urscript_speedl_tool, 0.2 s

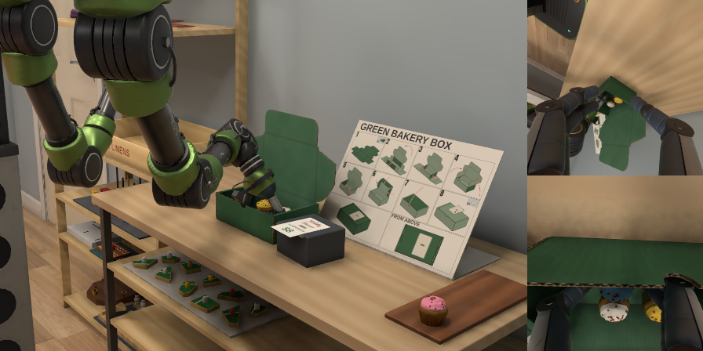R 14 589 1583, 16 97 18, -75 0 67, 44, tips 0 -31 145, 12 30 146, -12 30 147. L -247 411 1773, 42 85 -31, 34 18 92, 44, tips 0 31 146, 12 -30 146, -12 -30 147. Base. Camera 614, 0 28 96, 100 -1 0

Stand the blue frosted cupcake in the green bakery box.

speedl(in_tool([-0.008, -0.001, -0.045, 0.00, 0.00, 0.00]), a=5) # right
rq_move(151) # right
set_thumb([0.000, -0.015, 0.000]) # right
set_index([0.000, 0.016, 0.000]) # right
set_middle([0.000, 0.017, 0.000]) # right
speedl(in_tool([0.000, 0.000, 0.000, 0.00, 0.00, 0.00]), a=5) # left
rq_move(166) # left
set_thumb([0.000, 0.000, 0.000]) # left
set_index([0.000, 0.000, 0.000]) # left
set_middle([0.000, 0.000, 0.000]) # left
set_base([0.000, 0.000, 0.00])
